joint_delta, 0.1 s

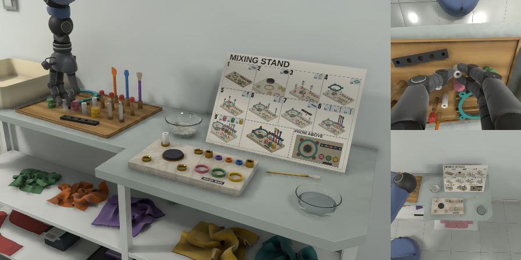R joints 98 9 -111 104 -65 4 79, 653 132 63, -2 6 -100, -26 96 7, 4, tips 0 -15 176, 15 12 177, -15 12 178. Torso joints 741. Base. Camera 134 -1137 518, 62 68 -40, 75 -66 3

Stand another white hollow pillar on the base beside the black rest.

R512559496543497499480496t500506497i500496498m500494498
